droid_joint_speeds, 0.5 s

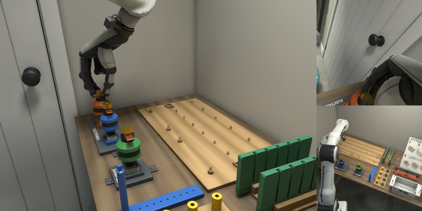R joints 6 26 84 -2 110 -155, 567 56 982, -7 1 -100, -30 95 3, 21, tips 21 45 176, 34 87 178, 9 87 178, -14 57 94, -30 55 85. Torso joints 453. Camera 155 -610 1228, 65 66 -38, 69 -72 -5

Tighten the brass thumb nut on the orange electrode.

[0.00, 0.00, 0.00, 0.00, 0.00, 0.00, 1.00, 0.005, 0.060, -0.021, -0.005, -0.036, -0.013, 0.000, -0.032, -0.013, 0.000, 0.000, -0.015, 0.002, 0.002, -0.015, 0.000]
